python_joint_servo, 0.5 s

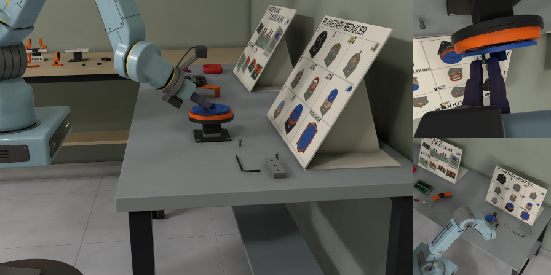R joints 35 36 5 125 97 49 8, 555 -149 87, 74 33 -59, -42 91 -1, 7. Torso joints 416. Camera 469 -1267 349, 8 95 -29, 100 -9 -2
arm.servo_j([0.616, 0.632, 0.093, 2.176, 1.693, 0.858, 0.132])
arm.gripper.move(0.007)
torso.move(0.416)

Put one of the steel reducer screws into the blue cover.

arm.servo_j([0.615, 0.645, 0.092, 2.175, 1.704, 0.866, 0.110])
arm.gripper.move(0.021)
